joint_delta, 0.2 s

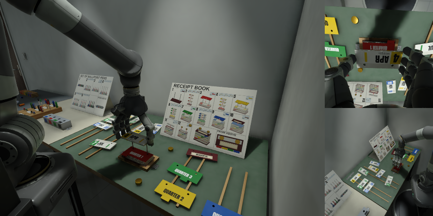R joints 68 -2 15 132 -14 59 -131, 277 -278 120, 1 1 -100, 48 88 1, 121, tips 0 -73 176, 30 71 179, 0 71 178, -30 71 179. Torso joints 623. Base. Camera -286 -435 449, 93 7 -35, 7 -100 -3

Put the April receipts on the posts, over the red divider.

R499504500503501492503485t500508501i500497500m500495501r500496501 B500500500
